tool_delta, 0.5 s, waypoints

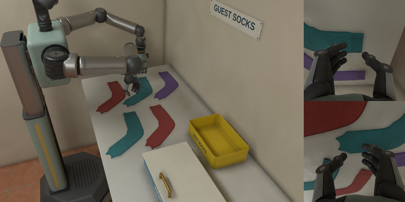R -139 934 1401, 2 100 3, 66 -3 75, 38, tips 0 -28 145, 23 27 147, 0 27 147, -23 27 147. L -83 932 1697, 0 100 -1, -21 1 98, 38, tips 0 29 145, 23 -27 147, 0 -27 147, -23 -27 147. Base. Camera 1017, 0 58 81, 100 1 0

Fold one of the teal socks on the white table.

R508502501502499500501t500500500i500500500m500500500r500500500 L499501504500500497499t500500500i500500500m500500500r500500500 B500500500
